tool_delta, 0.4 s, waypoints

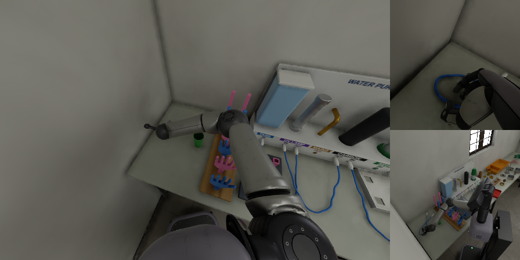R -164 604 450, -36 92 17, 42 0 91, 9, tips 14 24 91, 15 55 92, 5 37 62, -8 34 56. Base. Head -11 53. Camera 623, 0 80 60, 100 0 0

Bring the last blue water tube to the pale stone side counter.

R500499525501500499499t500500500i500500500m500500499r500500500 B500500500
